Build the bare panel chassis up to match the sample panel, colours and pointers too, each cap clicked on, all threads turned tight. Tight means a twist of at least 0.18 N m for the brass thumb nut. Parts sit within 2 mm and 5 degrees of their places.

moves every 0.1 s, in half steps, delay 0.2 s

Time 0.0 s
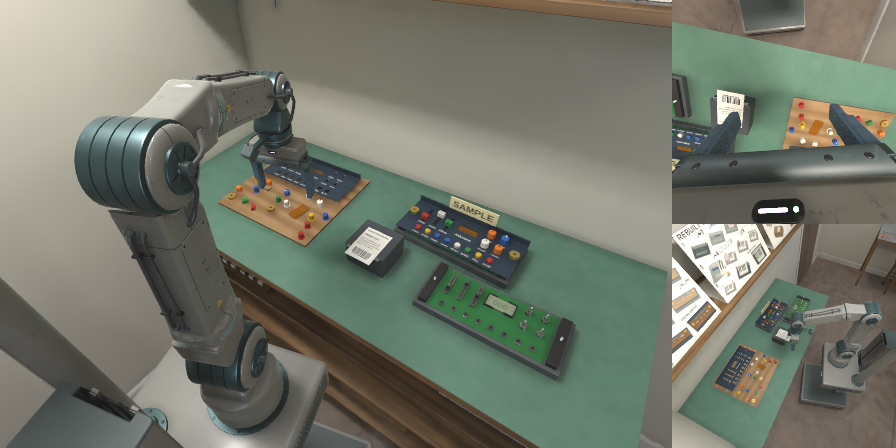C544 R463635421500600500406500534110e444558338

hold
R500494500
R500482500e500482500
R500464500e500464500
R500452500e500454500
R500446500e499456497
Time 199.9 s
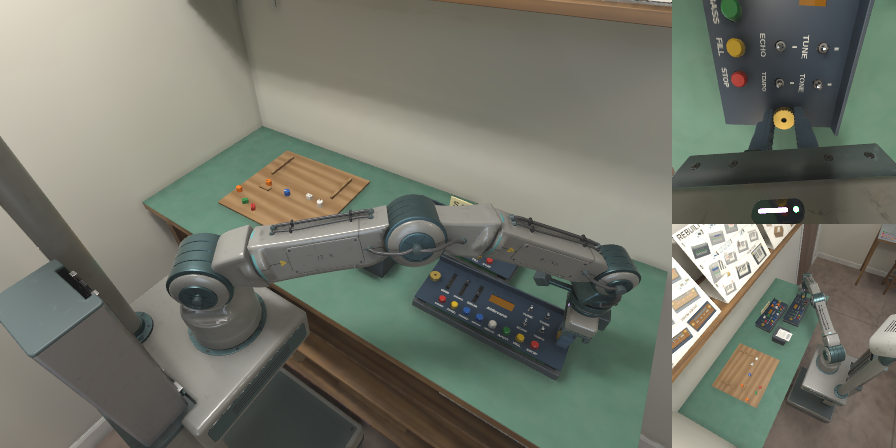C544 R609694359500600500564500577023e524615366

R500504500499608502500
R500504500499574502500
R500504500500532500500
hold
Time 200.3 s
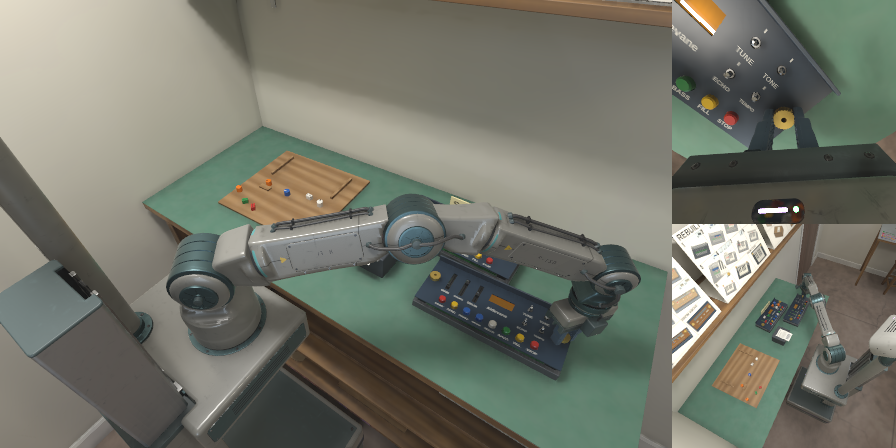C544 R609694359500600500600500510023e524616368

hold
R500504500500526500500
R500504500499548502500
R500504500499538502500
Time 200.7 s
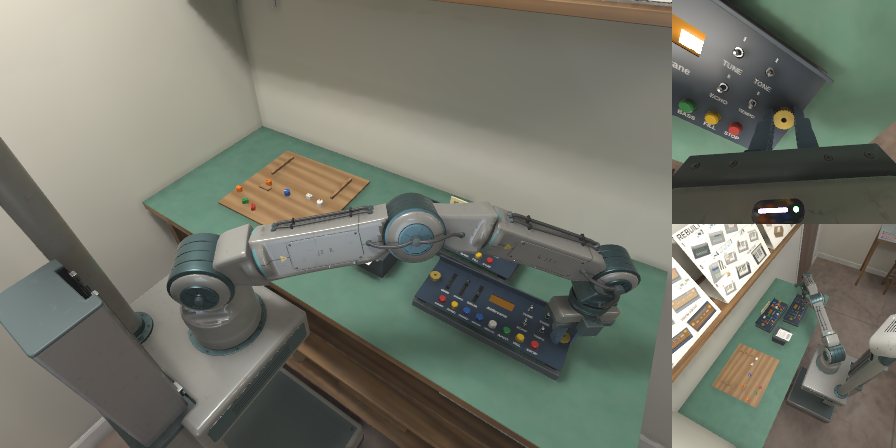C544 R609694359500600500600500501023e524616369

hold
hold
hold
R500504500500526500500
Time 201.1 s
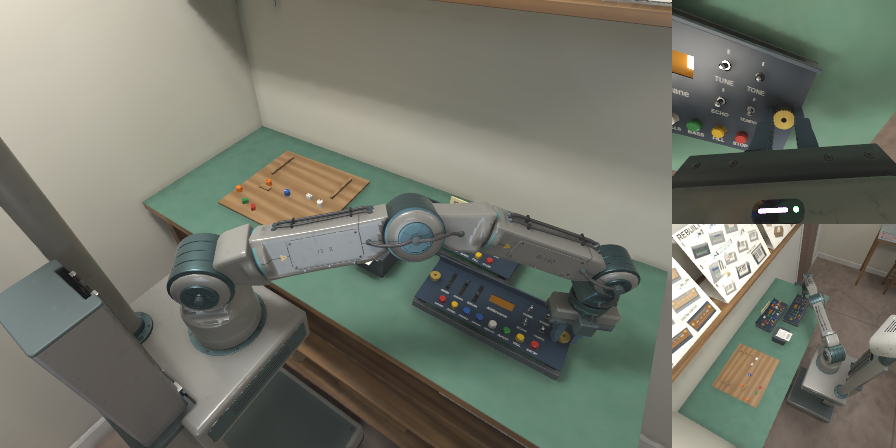C544 R609694359500600500598500479023e524616369

R500504500500546500500
R500504500500534500500
R500504500500514500500
hold
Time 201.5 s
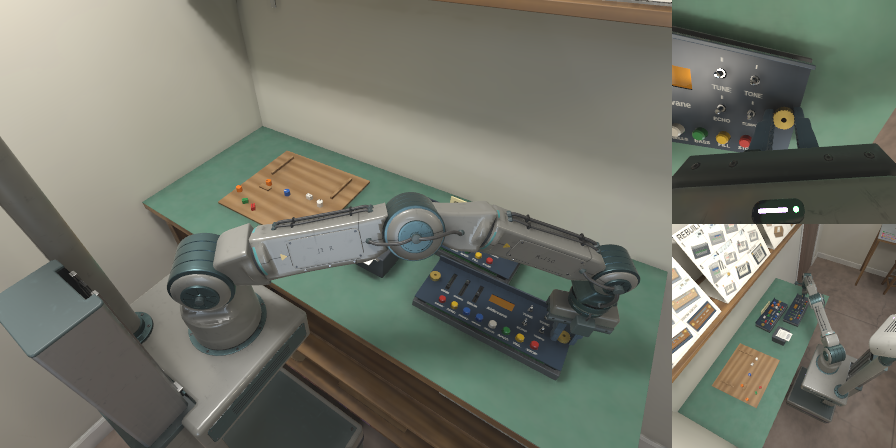C544 R609694359500600500592500460023e524616370

hold
R500504500499512502500
R500504500500520500500
R500504500500516500500
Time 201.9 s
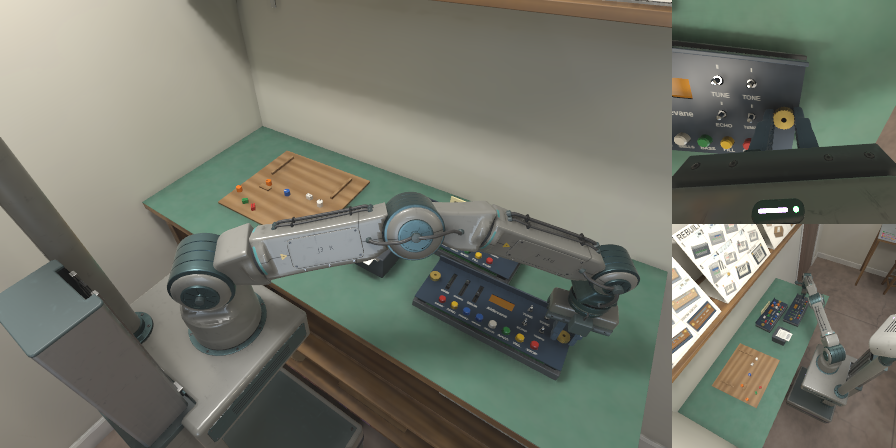C544 R609694359500600500590500457023e524616370

hold
hold
R500504500500502500510
R500506500500502500509
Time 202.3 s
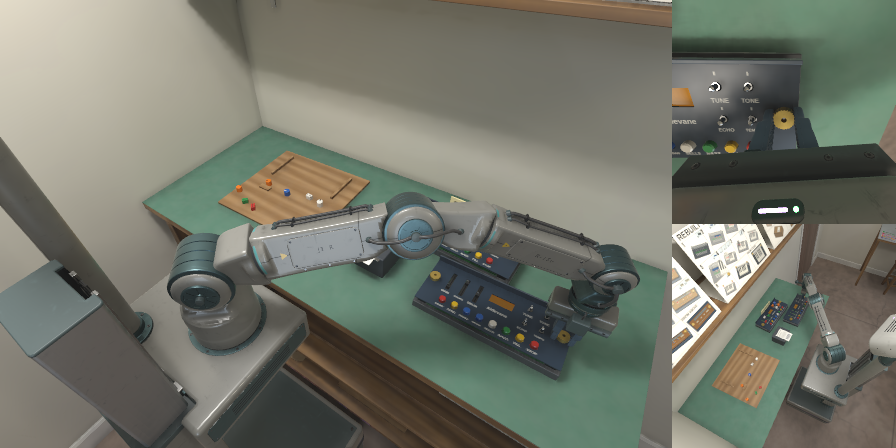C544 R609694359500600500586500449023e524616370

hold
hold
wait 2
R500484500
R494464504
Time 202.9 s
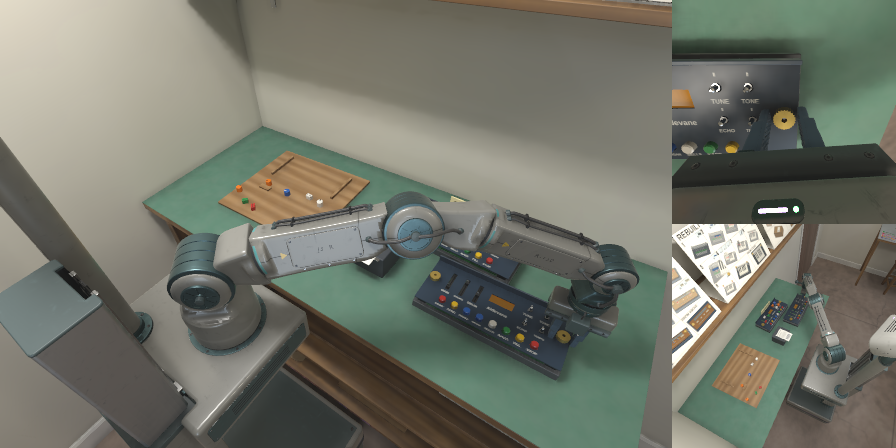C544 R609695359500600500586499448032e524616370

R472448522500494500500
R439448544500490500494
R415466564500488500500e446386572
R399486574499486502500
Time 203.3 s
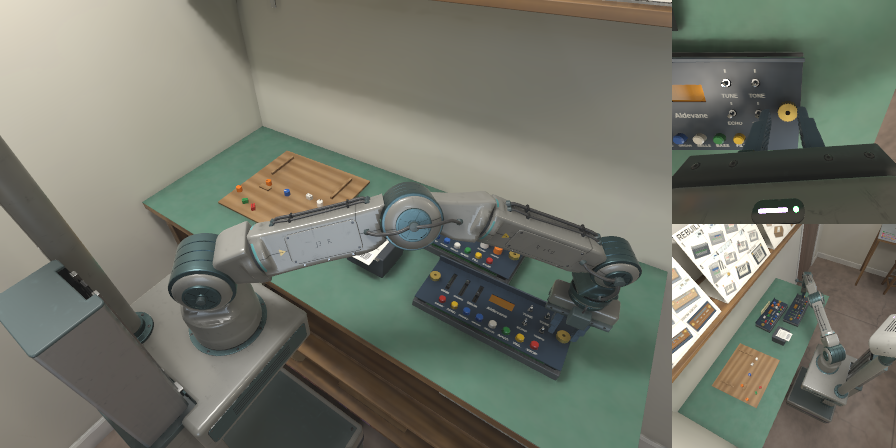C544 R605687362500600500587500450032e520602376

R393498578499486502500
R393498578499486502500
R394498576499486502500
R393500578499484502500
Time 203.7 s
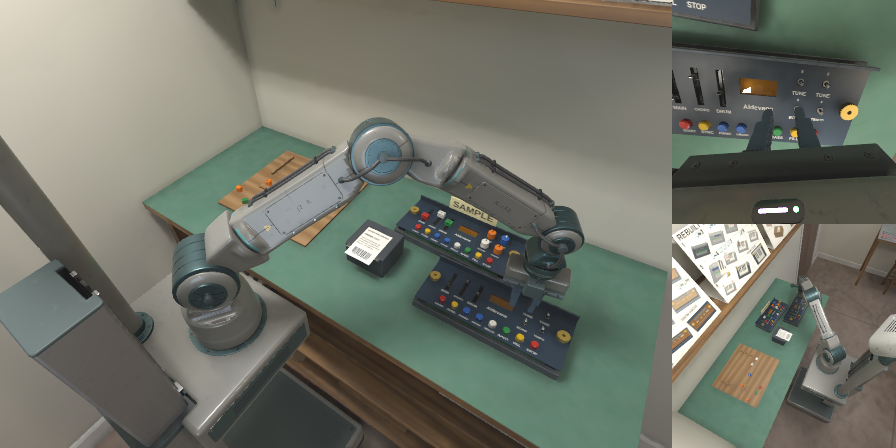C544 R584684378500600500591500459026e506582390

R393500578500486500500
R393498578500486500500
R393498578499486502500
R395500579499486502500
